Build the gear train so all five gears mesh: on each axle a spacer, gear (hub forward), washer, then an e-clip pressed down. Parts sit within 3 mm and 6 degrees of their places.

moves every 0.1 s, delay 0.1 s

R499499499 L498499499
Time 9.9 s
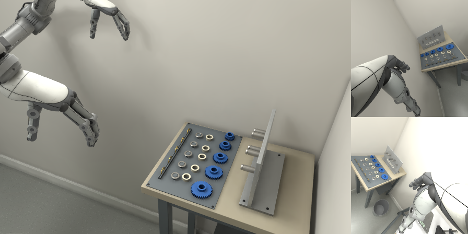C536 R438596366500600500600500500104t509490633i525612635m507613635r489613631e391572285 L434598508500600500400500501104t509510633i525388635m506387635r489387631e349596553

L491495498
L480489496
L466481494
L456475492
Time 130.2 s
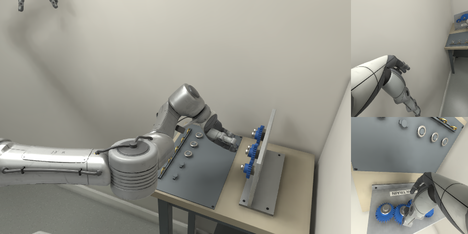C536 R541662427576535446510577563027t515521622i517580624m507547579r489543570e472614359 L363580540500600500413500450104t509510633i525388635m506387635r489387631e279589549

R467515523522509521500
R466516524522509521500
R467518523522509521500
R467520522522508521500
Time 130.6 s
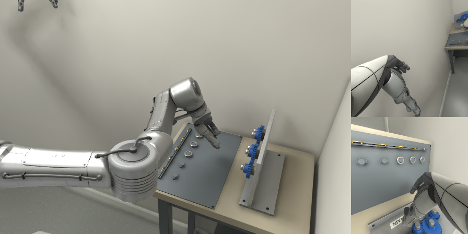C536 R527669438555570454500555583027t515521622i517580624m507547580r489543571e472617359 L363580540500600500413500450104t509510633i525388635m506387635r489387631e278589549

R469521521522508520500
R472520519522509520500
R477520515522509521500
R481519512522509520500
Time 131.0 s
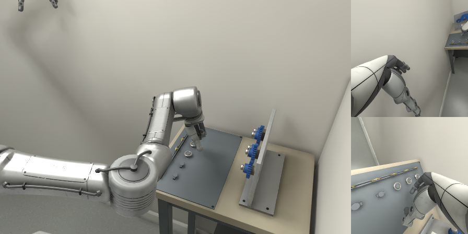C536 R513678448527593474499528596027t515521622i517580624m507547580r489543571e471626355 L363580540500600500413500450104t509510633i525388635m506387635r489387631e278589549

R487518507519507517500
R492516503514506513500
R497509500508503507500
R499503500
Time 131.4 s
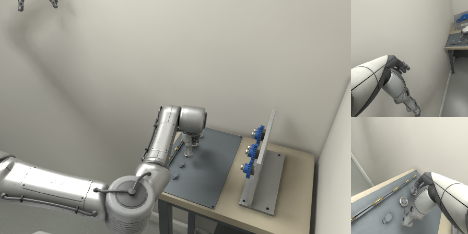C536 R506686453502600497505503600027t515521622i517580624m507547580r489543571e468636350 L363580539500600500413500450104t509510633i525388635m506387635r489387631e278589549

R499500499501500500500
R499500499
Rt500502500i500498500e499497502 Le504501504
R499504498t501505500i501495500
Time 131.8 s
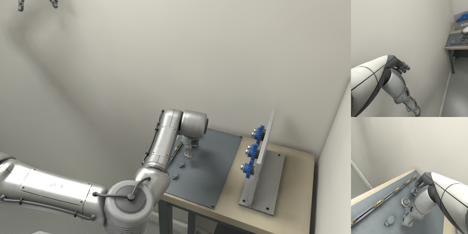C536 R506687453500600500506500600027t515521622i517580624m507547580r489543571e468637349 L363580540500600500413500450104t509510633i525388635m506387635r489387631e278589549

R498510498t501508500i501492500
R498511499t502510500i501490500
R499506499t501510500i500495500
Rt501504500i501495500
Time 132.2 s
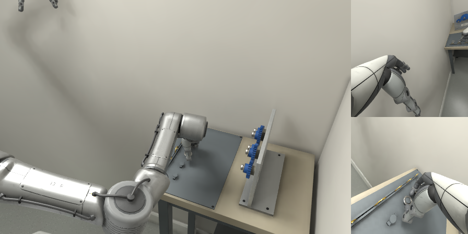C536 R506690453500600500506500600014t516529622i518572624m507547580r489543571e467638349 L363580540500600500413500450104t509510633i525388635m506387635r489387631e279589550

Ri500498499
Rt500504498i501494498m500500499r500500499
Rm500500497r500500497
Rm500500496
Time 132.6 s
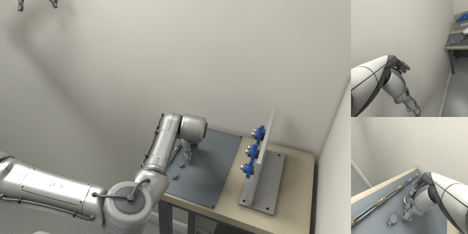C536 R506690453500600500506500600011t517532622i518570623m507547580r489544571e467638349 L363580540500600500413500450104t509510633i525388635m506387635r489387631e279589550

Rt500505499r500500497
Rt501506499i501494498m500500497r500501497
hold
Rt501508498i501492497m500500497r500501497
